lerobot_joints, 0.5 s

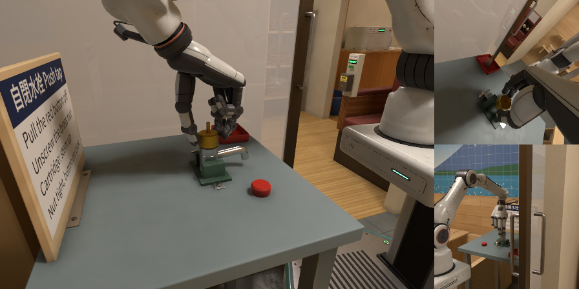R joints -7 38 75 -59 128 113, 591 -7 98, -1 0 -100, -87 -49 1, 48, tips 24 33 176, 34 102 178, 9 103 178, -14 57 94, -30 55 85. Torso joints 439. Base. Camera 671 504 297, -18 -90 -40, -98 20 -1
{"j1.pos": -6.8, "j2.pos": 38.3, "j3.pos": 74.7, "j4.pos": -59.1, "j5.pos": 127.7, "j6.pos": 113.1, "grip.pos": 35, "thumb_x.pos": 23.6, "thumb_y.pos": 33.3, "thumb_z.pos": 176.2, "index_x.pos": 33.5, "index_y.pos": 102.5, "index_z.pos": 177.7, "middle_x.pos": 8.9, "middle_y.pos": 102.9, "middle_z.pos": 178.1, "ring_x.pos": -13.8, "ring_y.pos": 56.9, "ring_z.pos": 93.6, "little_x.pos": -30.1, "little_y.pos": 55.4, "little_z.pos": 84.6, "t1.pos": 438.7, "forward.pos": 0.0, "left.pos": 0.0, "turn_left.pos": 0.0}

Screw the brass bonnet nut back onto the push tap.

{"j1.pos": -6.9, "j2.pos": 38.5, "j3.pos": 74.8, "j4.pos": -58.7, "j5.pos": 127.2, "j6.pos": 113.6, "grip.pos": 31, "thumb_x.pos": 21.7, "thumb_y.pos": 34.4, "thumb_z.pos": 175.7, "index_x.pos": 33.5, "index_y.pos": 101.5, "index_z.pos": 177.7, "middle_x.pos": 8.9, "middle_y.pos": 99.9, "middle_z.pos": 177.1, "ring_x.pos": -13.9, "ring_y.pos": 57.1, "ring_z.pos": 93.5, "little_x.pos": -29.8, "little_y.pos": 55.3, "little_z.pos": 84.7, "t1.pos": 438.7, "forward.pos": -0.1, "left.pos": 0.1, "turn_left.pos": 0.0}
